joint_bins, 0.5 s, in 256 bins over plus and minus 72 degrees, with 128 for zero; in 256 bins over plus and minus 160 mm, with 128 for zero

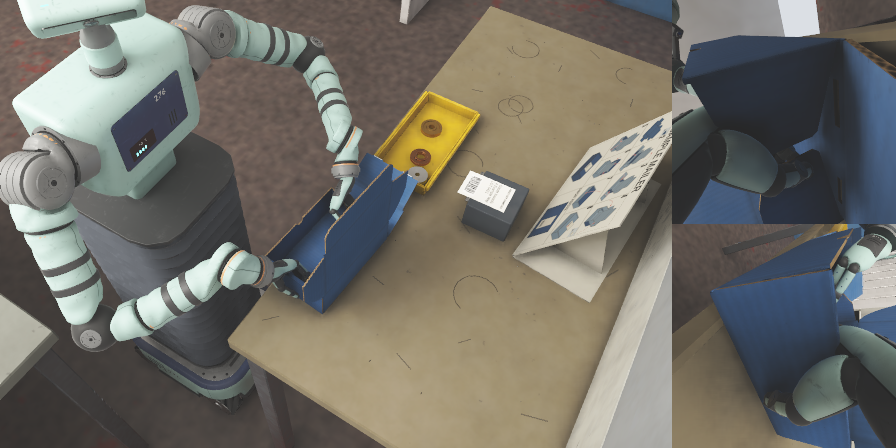R joints 26 27 -39 113 54 -74 -18, 437 -44 920, 51 -6 -86, 12 99 -1, 3, tips 12 32 103, 18 48 104, 4 49 103. L joints 22 54 -37 111 80 -41 -79, 464 166 932, 79 -14 -60, 25 96 11, 0, tips 20 -31 104, 18 -44 106, 4 -40 102. Torso joints 329. Base. Camera 816 -519 2063, -29 48 -83, 85 52 0

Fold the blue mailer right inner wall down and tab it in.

128 128 128 129 128 127 129 0 128 128 128 128 128 128 128 128 128 128 129 128 128 130 129 126 49 123 136 128 128 119 128 127 117 130 128 128 128 128
